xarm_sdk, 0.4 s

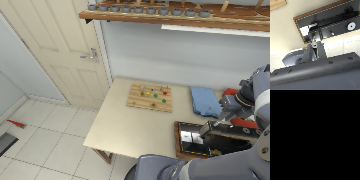R 324 -164 325, -1 0 -100, 3 -100 0, 17. Base. Camera 17 169 766, 65 13 -74, 20 -98 0
arm.set_servo_cartesian([323.6, -164.4, 324.6, 180.0, 0.4, 1.9])
arm.set_gripper_position(131)
base.move(0.0, 0.0, 0.0)

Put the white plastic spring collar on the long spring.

arm.set_servo_cartesian([323.5, -164.1, 318.4, 180.0, 0.4, 1.9])
arm.set_gripper_position(100)
